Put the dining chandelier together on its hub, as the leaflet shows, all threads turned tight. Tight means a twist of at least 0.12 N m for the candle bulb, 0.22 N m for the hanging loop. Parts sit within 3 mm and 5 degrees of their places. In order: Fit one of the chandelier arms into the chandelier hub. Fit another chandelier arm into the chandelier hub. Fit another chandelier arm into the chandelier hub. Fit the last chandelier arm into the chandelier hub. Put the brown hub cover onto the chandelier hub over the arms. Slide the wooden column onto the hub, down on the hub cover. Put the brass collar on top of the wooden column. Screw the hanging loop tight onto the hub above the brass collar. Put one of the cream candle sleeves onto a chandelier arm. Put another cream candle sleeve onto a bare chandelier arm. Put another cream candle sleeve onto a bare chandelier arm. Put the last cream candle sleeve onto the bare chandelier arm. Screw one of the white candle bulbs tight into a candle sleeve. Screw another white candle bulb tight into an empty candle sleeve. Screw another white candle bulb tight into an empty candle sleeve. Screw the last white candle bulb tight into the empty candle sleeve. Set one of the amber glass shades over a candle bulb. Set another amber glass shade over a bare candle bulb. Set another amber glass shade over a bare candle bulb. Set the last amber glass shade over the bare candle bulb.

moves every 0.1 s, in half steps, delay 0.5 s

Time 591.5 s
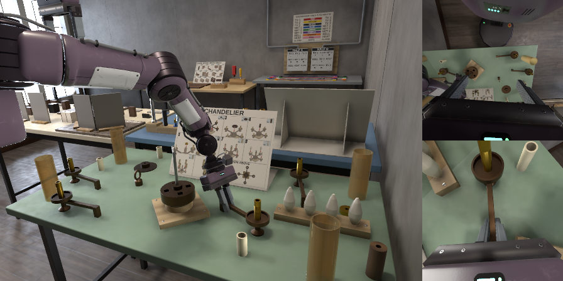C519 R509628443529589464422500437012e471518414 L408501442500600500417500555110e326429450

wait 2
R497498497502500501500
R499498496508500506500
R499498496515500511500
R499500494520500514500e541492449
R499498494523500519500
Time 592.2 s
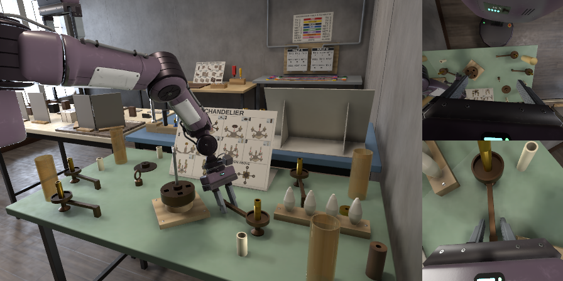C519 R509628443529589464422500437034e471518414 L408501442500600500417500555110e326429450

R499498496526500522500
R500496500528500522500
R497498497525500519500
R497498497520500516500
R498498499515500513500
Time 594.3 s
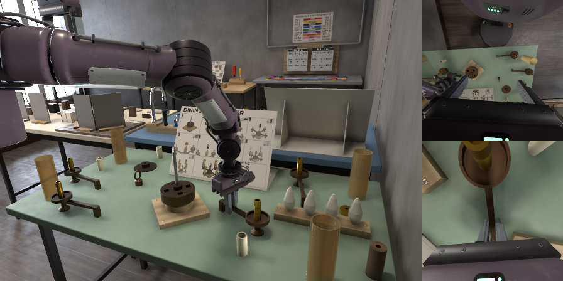C519 R510628442500600500422500437012e487513386 L408501442500600500417500555110e325429450

R496450499
R493434498500504498500
R487420497498510499500
R470416495498516500500
R449422492498518500500
R429438487498520500500e505472472
R416458484498520500500
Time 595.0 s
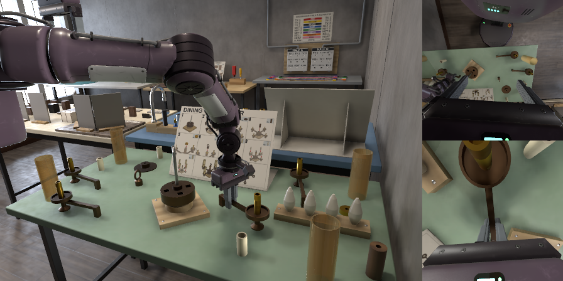C519 R509620442500600501422501438011e489507381 L408501442500600500417500555110e325429450

R407478484498518499500
R405490484498518500500
R416500486498516500500
R431512488500514500500
R451518492500510500500
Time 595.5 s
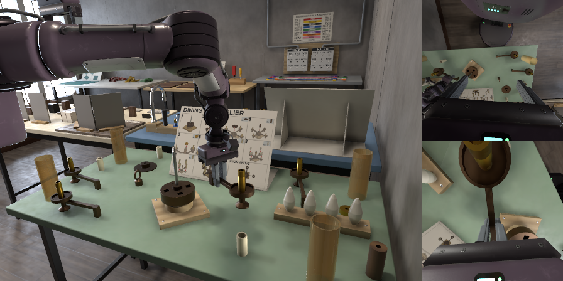C519 R497601440500600500413500451011e491500372 L408501442500600500416500555110e325429450

R474516494
R489512499
R496512499
R498508499
hold
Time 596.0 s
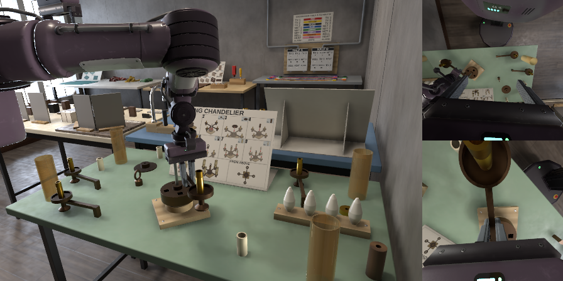C519 R476601436500600499406500465011e491502371 L408501442500600500417500555110e326429450

hold
hold
R498498499498500499500
R498500499
R498504500
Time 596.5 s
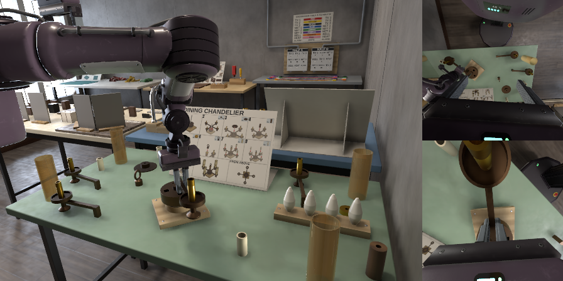C519 R474605436500600499406500466011e491503372 L408501442500600500417500555110e326429450

R498506500
R498508499
R497506497
R496506499
R496506499
R498506499
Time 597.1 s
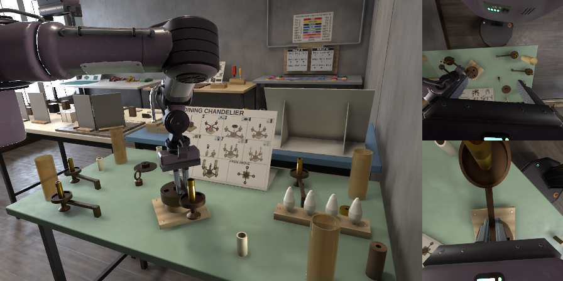C519 R474605436500600499406500466011e490504373 L408501442500600500417500555110e326429450

R498504499
hold
hold
hold
R498510499
